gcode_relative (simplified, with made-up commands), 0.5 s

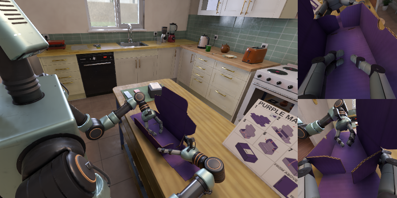R 526 -103 900, 2 97 -26, 100 -4 -6, 126, tips 0 -93 135, 12 79 144, -12 79 143. L 521 21 871, 2 -80 -60, -94 19 -28, 15, tips 0 16 144, 12 -16 147, -12 -16 146. Base. Camera 114 -441 1473, 50 69 -52, 82 -58 3

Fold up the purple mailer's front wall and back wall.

T1 G91 G1 X1.5 Y0.3 Z-2.2 A0.0 B0.0 C-0.5 S126.1
T2 G91 G1 X1.5 Y2.4 Z21.1 A-0.2 B0.1 C-0.6 S31.2
T2 M100 (middle) 0.0 -0.3 1.2
